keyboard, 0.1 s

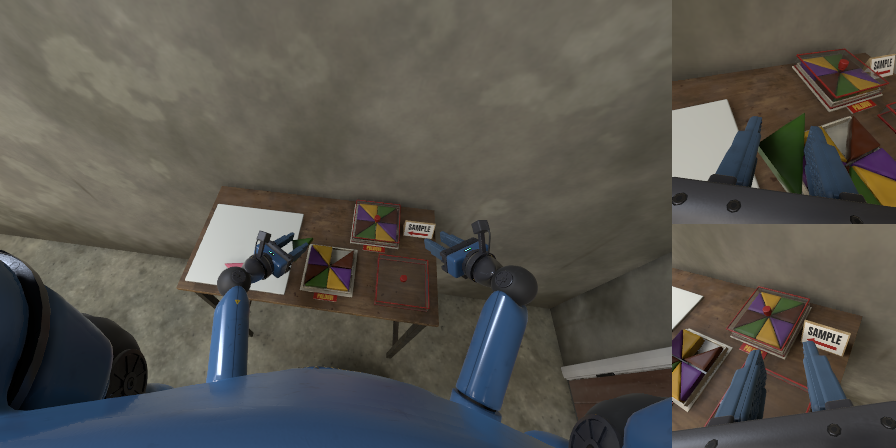R 257 661 362, -35 58 74, 91 0 42, 38. L -114 755 408, 56 43 71, 78 3 -63, 43. Base. Camera 855, 0 85 53, 100 0 0

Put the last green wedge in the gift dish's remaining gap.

L> d8 f4 s1 k2 e4 j2 x3
